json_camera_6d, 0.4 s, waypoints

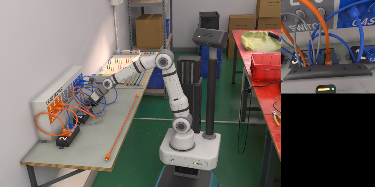R -346 64 1946, -72 57 40, 17 -41 89, 17. Base. Camera 897, -5 -91 -41
{"arm": {"position": [-0.346, 0.064, 1.946], "rotation": [-0.671, -0.714, -0.199, 0.173, -0.412, 0.895], "gripper": 0.017}, "base": [0.000, 0.000, 0.000]}

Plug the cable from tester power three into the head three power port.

{"arm": {"position": [-0.347, 0.088, 1.957], "rotation": [-0.701, -0.690, -0.178, 0.176, -0.409, 0.895], "gripper": 0.000}, "base": [0.000, 0.000, 0.000]}
